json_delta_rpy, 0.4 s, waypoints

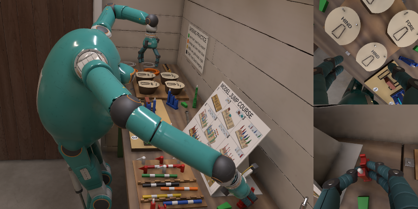R 513 -614 54, 62 33 -72, 32 -93 -15, 9, tips 0 -15 146, 12 10 148, -12 12 148. L 314 332 189, 1 0 -100, 70 -71 1, 94, tips 0 56 146, 12 -55 147, -12 -55 147. Base. Camera 59 -1272 685, 18 89 -42, 98 -16 9

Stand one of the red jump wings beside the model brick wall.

{"right": {"position": {"x": -0.1, "y": -0.4, "z": 3.3}, "grip": 0.00, "thumb": {"thumb_x": 0.0, "thumb_y": 17.3, "thumb_z": -7.5}, "index": {"index_x": 0.0, "index_y": -11.0, "index_z": -5.7}, "middle": {"middle_x": 0.0, "middle_y": -13.9, "middle_z": -6.1}}, "left": {"thumb": {"thumb_x": 0.0, "thumb_y": 0.2, "thumb_z": 0.0}, "index": {"index_x": 0.0, "index_y": 0.2, "index_z": -0.4}, "middle": {"middle_x": 0.0, "middle_y": 0.4, "middle_z": 0.0}}, "base": {"forward": 0.0, "left": 0.1, "turn_left": 0.0}}
